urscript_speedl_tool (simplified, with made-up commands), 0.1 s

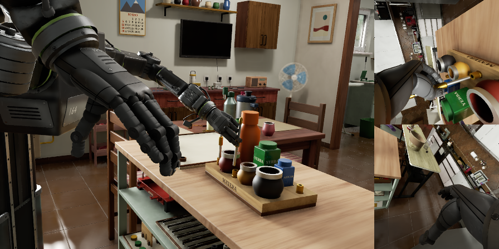R -64 113 336, 2 100 1, 96 -2 -30, 81, tips 13 -17 100, 18 95 101, 3 95 102, -10 96 99, -24 93 82. L 165 265 997, 76 63 14, -18 0 98, 10, tips 12 -27 105, 21 -48 106, 4 -50 105, -9 -36 47, -18 -36 43. Base. Camera 426, 1 21 98, 100 -4 0

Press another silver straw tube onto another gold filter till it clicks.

right: speedl(in_tool([0.000, 0.000, 0.000, 0.00, 0.00, 0.00]), a=5)
right: rq_move(0)
right: set_thumb([0.000, 0.000, 0.000])
right: set_index([0.000, 0.000, 0.000])
right: set_middle([0.000, 0.000, 0.000])
right: set_ring([0.000, 0.000, 0.000])
right: set_little([0.000, 0.000, 0.000])
left: speedl(in_tool([0.028, 0.011, 0.011, 0.01, -0.09, -0.01]), a=5)
left: rq_move(255)
left: set_thumb([0.000, 0.000, 0.000])
left: set_index([0.000, 0.000, 0.000])
left: set_middle([0.000, 0.000, 0.000])
left: set_ring([0.000, 0.000, 0.000])
left: set_little([0.000, 0.000, 0.000])
set_base([0.000, 0.000, 0.00])
